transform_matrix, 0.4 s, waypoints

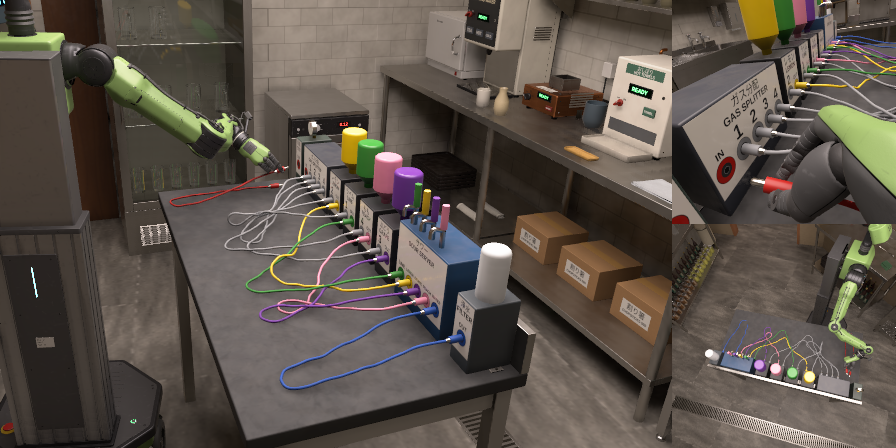R 310 -653 88, 20 -66 -72, -94 -34 5, 3, tips 15 33 124, 16 59 126, 7 44 63, -10 42 56. Base. Camera -1722 -560 845, 90 -13 -42, -12 -99 4
matrix: 0.280 -0.939 0.200 0.310 -0.668 -0.340 -0.662 -0.653 0.689 0.052 -0.723 0.088; gripper: 0.003; thumb: 0.015 0.033 0.124; index: 0.016 0.059 0.126; middle: 0.007 0.044 0.063; ring: -0.010 0.042 0.056
base: 0.000 0.000 0.000

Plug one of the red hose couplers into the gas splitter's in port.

matrix: 0.370 -0.884 0.284 0.315 -0.569 -0.458 -0.684 -0.643 0.734 0.092 -0.673 0.126; gripper: 0.000; thumb: 0.017 0.049 0.119; index: 0.018 0.043 0.121; middle: 0.007 0.045 0.062; ring: -0.010 0.043 0.056
